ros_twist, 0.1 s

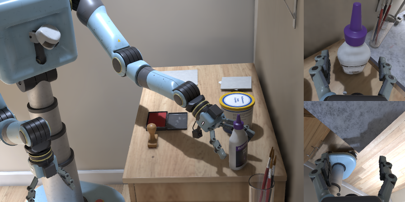R 513 -241 -22, -2 0 -100, 0 -100 0, 104. L 831 226 63, 87 5 -50, 6 -100 0, 104. Camera 1514 -591 807, -70 53 -47, 64 76 -9

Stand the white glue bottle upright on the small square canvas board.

right_twist: {linear: {x: 0.000, y: 0.000, z: 0.000}, angular: {x: 0.00, y: 0.00, z: 0.00}}
right_gripper: {position: 0.104}
left_twist: {linear: {x: 0.000, y: 0.000, z: 0.000}, angular: {x: 0.00, y: 0.00, z: 0.00}}
left_gripper: {position: 0.104}
